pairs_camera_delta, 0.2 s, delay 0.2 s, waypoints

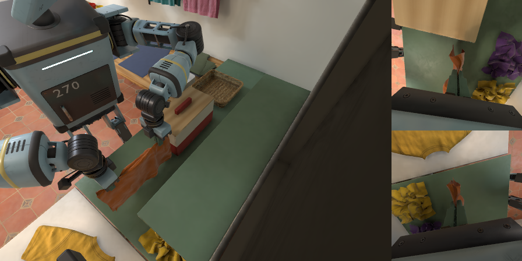R -287 186 660, -1 63 78, -79 -48 38, 3. L -145 45 778, -2 64 77, 80 47 -38, 2. Base. Camera 817, 1 -63 -78

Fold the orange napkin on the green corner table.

R: position x=-20 y=+12 z=+38 rotation rx=-3.8 ry=+3.5 rz=-3.0 grip=+3 | L: position x=-21 y=+11 z=+38 rotation rx=-3.1 ry=+3.5 rz=-3.0 grip=-2 | base forward=+0 left=+0 turn_left=+0.0
